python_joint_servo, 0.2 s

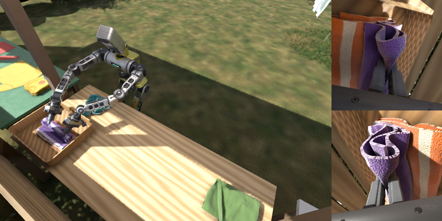R joints 84 13 -94 41 77 -25 -62, 769 -89 886, 79 31 -53, -56 1 -83, 7. L joints 78 6 -73 38 40 -41 -48, 772 86 887, 82 -9 -56, 56 -1 83, 8. Torso joints 313. Base. Camera 977 999 1936, -58 -31 -75, -53 85 6
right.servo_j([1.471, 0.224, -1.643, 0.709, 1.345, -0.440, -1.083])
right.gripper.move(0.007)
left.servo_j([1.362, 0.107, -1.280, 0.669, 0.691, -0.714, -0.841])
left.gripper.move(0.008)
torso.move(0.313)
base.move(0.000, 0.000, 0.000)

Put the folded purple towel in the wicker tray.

right.servo_j([1.470, 0.238, -1.638, 0.743, 1.373, -0.515, -1.084])
right.gripper.move(0.005)
left.servo_j([1.355, 0.115, -1.268, 0.689, 0.748, -0.781, -0.882])
left.gripper.move(0.006)
